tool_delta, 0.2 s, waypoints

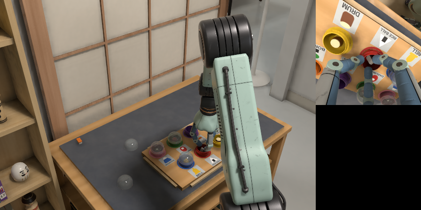R 169 799 875, 0 100 0, -77 0 -64, 19, tips 0 -18 147, 15 9 147, -15 9 147. Base. Camera 861, 0 58 81, 100 0 0

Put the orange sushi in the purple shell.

R500500491500500500501t500500500i501501500m499501500 B500500500
